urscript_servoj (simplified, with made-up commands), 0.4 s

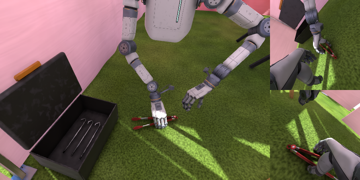R joints 17 6 -74 56 -15 -26 69, 326 71 16, -7 16 -99, 91 41 0, 57, tips 15 11 124, 21 83 125, 4 81 125, -13 83 121, -28 85 110. L joints -2 68 -49 110 58 -17 -42, 298 208 158, 25 8 -97, -35 94 -1, 57, tips 15 -10 124, 21 -83 125, 4 -83 126, -12 -83 122, -28 -85 109. Torso joints 20. Camera 905 53 760, -72 -19 -67, -26 96 1
right: servoj([0.2943, 0.1071, -1.2963, 0.9796, -0.2602, -0.4460, 1.2087])
right: rq_move(105)
right: set_thumb([0.015, 0.011, 0.124])
right: set_index([0.021, 0.083, 0.125])
right: set_middle([0.004, 0.081, 0.125])
right: set_ring([-0.013, 0.083, 0.121])
right: set_little([-0.028, 0.085, 0.110])
left: servoj([-0.0336, 1.1930, -0.8639, 1.9215, 1.0076, -0.2925, -0.7273])
left: rq_move(102)
left: set_thumb([0.015, -0.010, 0.124])
left: set_index([0.021, -0.083, 0.125])
left: set_middle([0.004, -0.083, 0.126])
left: set_ring([-0.012, -0.083, 0.122])
left: set_little([-0.028, -0.085, 0.109])
set_torso([0.020])

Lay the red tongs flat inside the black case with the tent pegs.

right: servoj([0.2910, 0.1254, -1.3028, 1.0132, -0.2446, -0.4649, 1.2011])
right: rq_move(140)
right: set_thumb([0.015, 0.017, 0.124])
right: set_index([0.021, 0.072, 0.125])
right: set_middle([0.004, 0.077, 0.126])
right: set_ring([-0.013, 0.072, 0.121])
right: set_little([-0.028, 0.075, 0.110])
left: servoj([-0.0337, 1.1935, -0.8634, 1.9224, 1.0076, -0.2928, -0.7266])
left: rq_move(103)
left: set_thumb([0.015, -0.011, 0.124])
left: set_little([-0.027, -0.085, 0.109])
